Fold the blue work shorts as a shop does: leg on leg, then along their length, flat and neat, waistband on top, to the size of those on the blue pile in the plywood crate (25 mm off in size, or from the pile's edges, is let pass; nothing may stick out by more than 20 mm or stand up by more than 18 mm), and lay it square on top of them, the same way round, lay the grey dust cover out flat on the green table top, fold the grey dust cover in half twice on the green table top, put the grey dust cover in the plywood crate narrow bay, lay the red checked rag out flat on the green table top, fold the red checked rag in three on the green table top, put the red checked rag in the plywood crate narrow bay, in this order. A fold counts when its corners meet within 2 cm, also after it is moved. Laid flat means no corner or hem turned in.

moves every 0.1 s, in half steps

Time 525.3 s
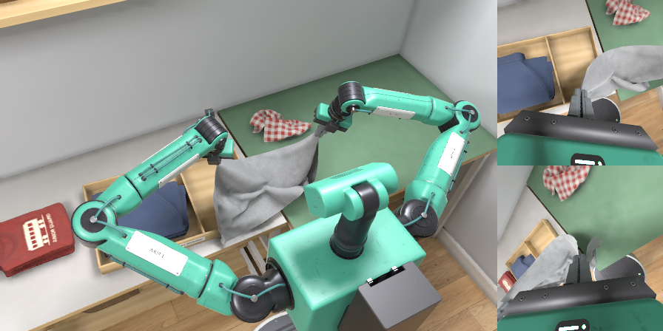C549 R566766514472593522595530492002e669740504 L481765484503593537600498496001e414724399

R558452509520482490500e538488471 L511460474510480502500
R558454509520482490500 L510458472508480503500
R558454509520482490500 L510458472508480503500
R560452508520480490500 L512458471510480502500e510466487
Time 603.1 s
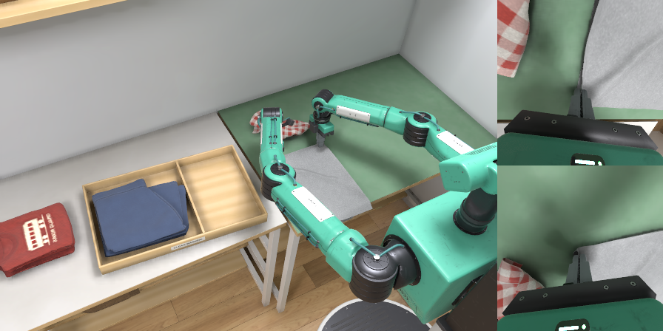C549 R584842570507599485543483411002e654770524 L532841548507599485543483411002e529768465

R503498501
hold
hold
hold
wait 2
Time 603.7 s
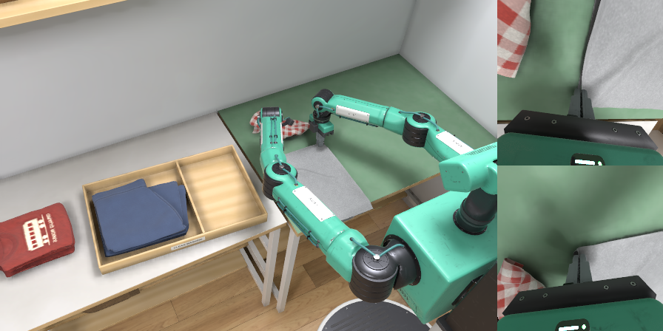C549 R584842571507599485542483411002e654770524 L532841548508598484543483411002e530768465

R503498497 L502498495
hold
hold
hold
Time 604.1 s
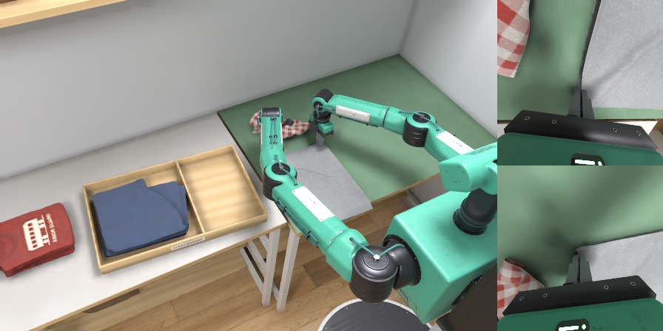C549 R584842571507599485543483411002e654770524 L532841548508598484543483411002e530768465

R504498498499500498512 L502498499500500500512
R502498499 L502496499
R498496501 L501496502
R500494504 L497494503
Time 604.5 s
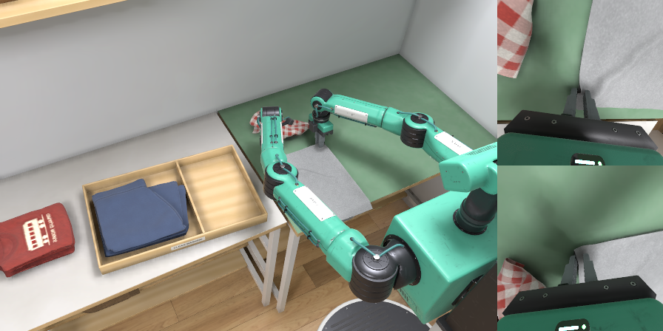C549 R583841571508598484542482411014e652770523 L532841549508598484543483411014e531768466

R497492508 L497494508
R498492510501500502500 L496492510
R497488508503500503500 L497488508503500503500
R500482506509500505496 L497484503509500505496
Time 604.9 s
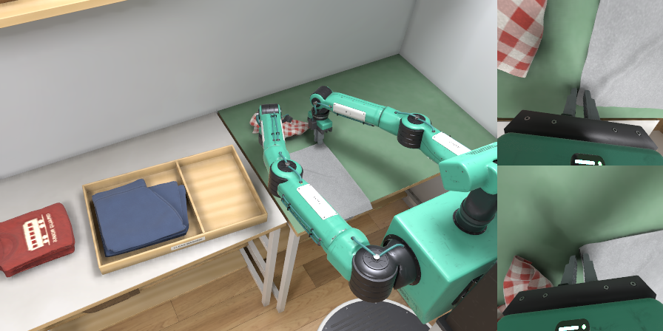C549 R582840574507599486543484411014e648769521 L530840552507599486543484411011e535768468

R500474500514500507500 L498476501514500507500e463478483
R503470497516500508497 L499472498516500508497e453472476
R505474491516500506500e545486520 L504472490516500506500e454476473
R507476486513500505495 L508476484513500505495
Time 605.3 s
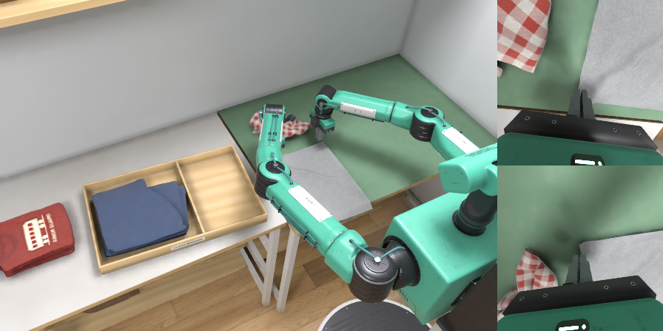C549 R582835574502600496543495410003e660767527 L530835551502600495543495410003e524762462

R508484482508500503500 L508484482510500502500
R510494483503500503500 L508494484505500502500
R505496491 L505494491
R502498495501500502500
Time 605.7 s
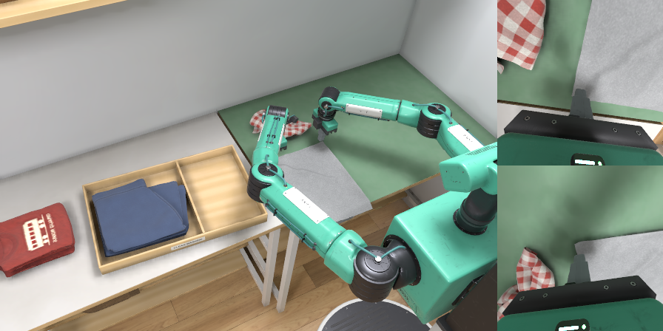C549 R584833571500600500543500410000e666765529 L532833549500600500543500410000e518760458

hold
hold
R501502497 L498502496
R500508496 L494510496
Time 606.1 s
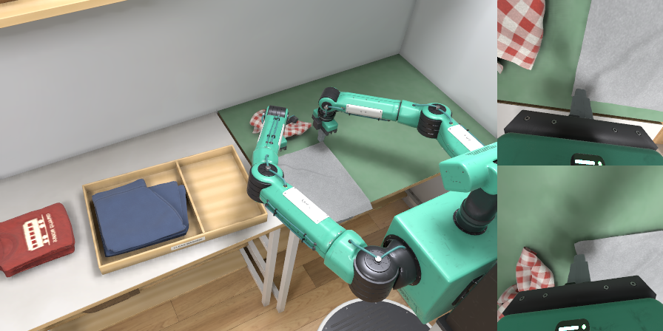C549 R584834571500600500543500410000e666765529 L532834549500600500543500410000e518760458

R500518494 L491518495
R499524492 L490524496
R500528494 L492526497
R500526496 L497526497
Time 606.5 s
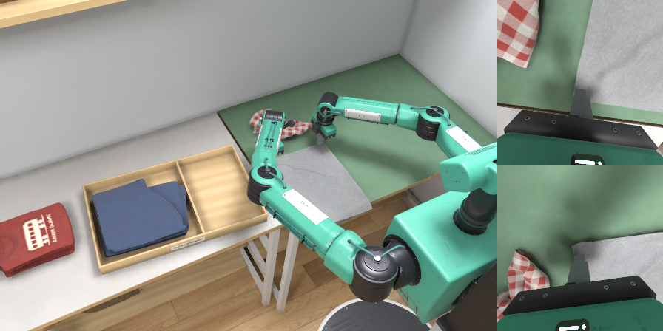C549 R583839570500600500543500410000e666768529 L529839548500600500543500410000e518763458

R501524497 L501522497
R501522497 L501520497
R502518499 L501514497
R502512499 L501510497
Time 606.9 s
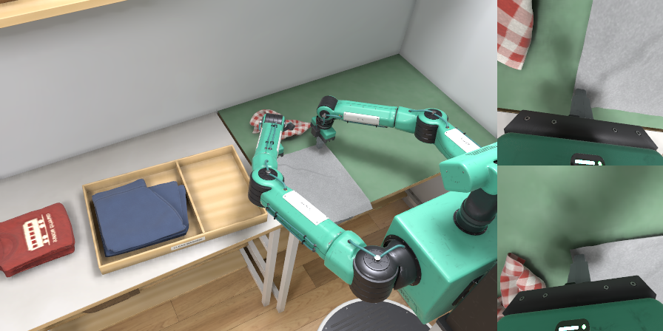C549 R583843570500600500543500410000e665770528 L529842548500600500543500410000e519765458

hold
hold
hold
R502490499 L501492497
R503470497500500500510 L502474495
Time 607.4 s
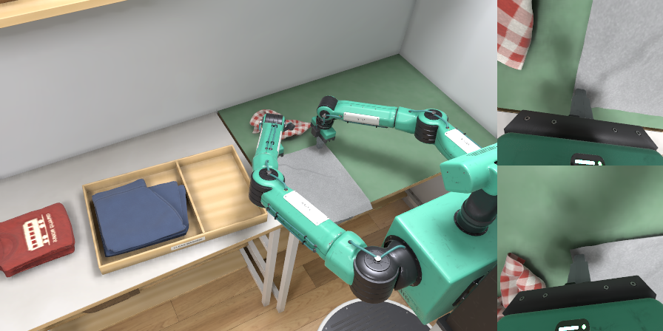C549 R583843570500600500543500410000e665770528 L529842548500600500543500410000e519766458

R508444484500500500509 L508452482e480470489
R515428463500500500510 L517438463
R530430436e553464517 L531440433
R537442417500500500509 L541452411
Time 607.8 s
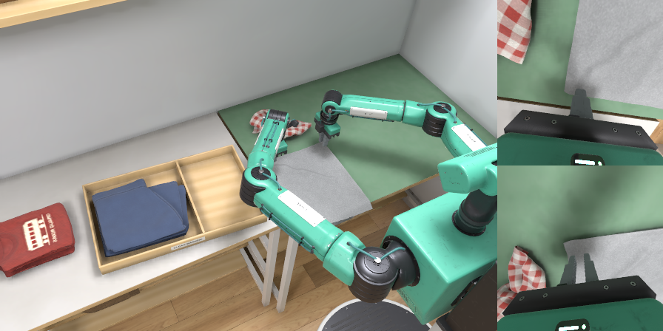C549 R586831563500600500543500410016e673764531 L533832541500600500543500410000e511758452

R541462411502500499500 L545470404
R541480410503500501505 L544486408
R538488413503500503500 L542494413
R537492417506500504505 L539498417
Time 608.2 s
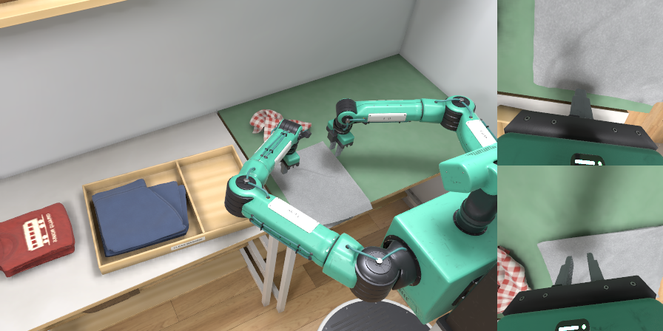C549 R594825545499600503543503410028e687760533 L542828522500600500543501410000e501754441

R539492417506500504500 L541500416
R538494415506500504506 L541502416e479492470
R540496414505500502500 L542504418e482492473
R541496411507500501505 L542506418e483498475
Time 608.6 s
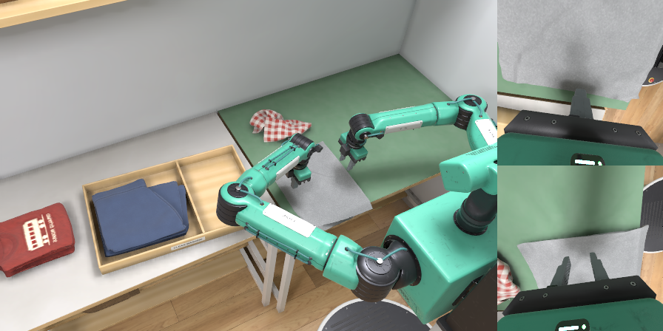C549 R602824528496600508543509410039e696759534 L550829506500600500543500410000e496753433

R541496410508500503500 L542510418e485506474
R539496412506500504504 L542510418e486508478
R537498417505500502500 L538512426e491508482
R533498428505500502500e506498500 L532512437
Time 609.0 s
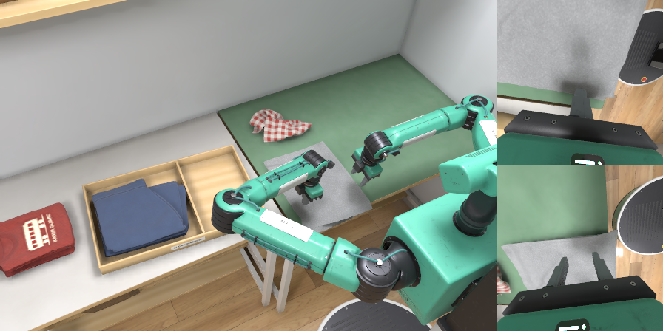C549 R610823510493599513543515411048e701760534 L559831489500600500543500410000e493754428

R526500444 L525510451
R519498462503500501500 L519508466
R511502478 L511508480
R503498492500500500503
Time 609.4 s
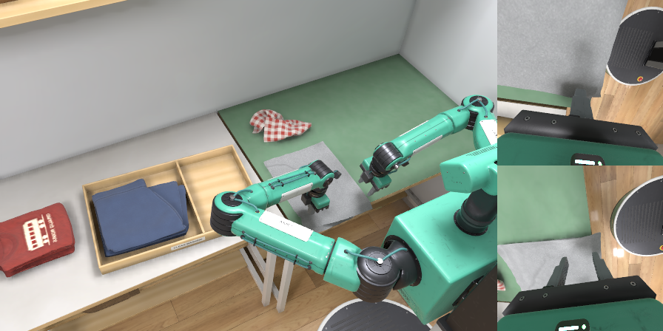C549 R615823501493598516543518411048e701759534 L563833482500600500543500410000e492754427

hold
hold
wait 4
L500500500
R499500498
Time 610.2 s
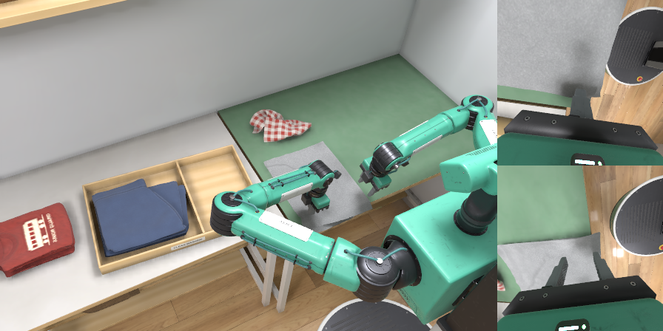C549 R615823501493599515543517411051e701759534 L563833482500600500543500410000e492754427

hold
L502498499
R502498499
R502498499500500500493
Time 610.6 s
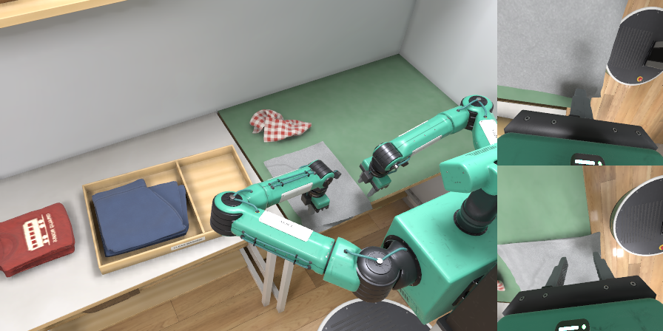C549 R614824501493599515543517411051e701760534 L563833482500600500543500410000e493754427

R495504498 L498500496
R488510498495500498486 L498500494
R480520498492500497500 L495504493
R475526497490500496486 L495508493
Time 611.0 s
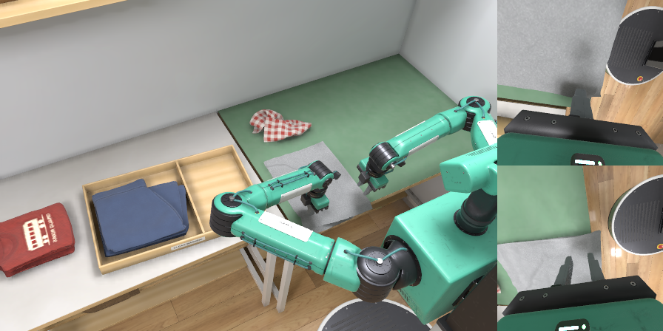C549 R612826501494599512543514411030e698761534 L562834481500600500543500410000e492754426

R474530495489500494500 L494512492
R479530496489500494490 L497512493
R485532495490500496500 L498512494
R491534495490500496495 L498514496
